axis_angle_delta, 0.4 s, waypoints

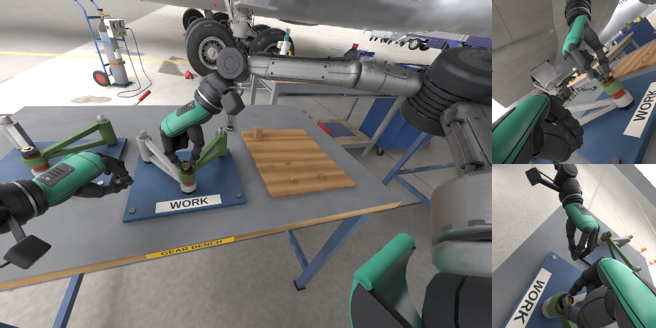R 502 -118 99, 0 0 -100, 31 95 -1, 6, tips 14 32 124, 15 61 126, 6 45 62, -10 43 56, -22 42 51. L 532 10 56, 36 -47 -80, -48 65 -60, 0, tips 15 -41 123, 21 -51 125, 4 -50 125, -12 -51 122, -27 -53 110. Base. Head -31 30. Camera 169 -47 373, 63 -45 -64, -51 -86 11

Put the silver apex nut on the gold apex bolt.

right position: -0.1 0.1 0.0; rotation: 0.00 -0.01 -1.00 40.3; gripper: 0.0; thumb: 0.4 1.5 -0.5; index: 0.3 -1.5 -0.5; middle: 0.0 0.0 0.0; ring: 0.0 0.0 0.0; little: 0.1 0.0 0.0
left position: 0.0 0.0 0.0; thumb: 0.1 -0.3 -0.1; index: 0.0 0.2 -0.1; middle: 0.0 0.0 0.0; ring: 0.0 0.0 0.0; little: 0.0 0.0 0.0
